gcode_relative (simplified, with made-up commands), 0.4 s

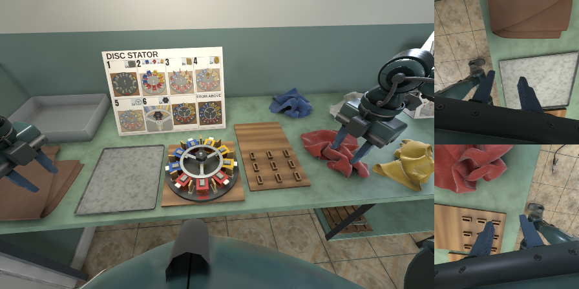R 391 -367 154, 0 0 -100, -93 -36 0, 45. L 393 364 148, 1 0 -100, 93 -37 1, 41. Base. Camera 109 -9 509, 69 -7 -72, -11 -99 0

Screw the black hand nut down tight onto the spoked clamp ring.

M2
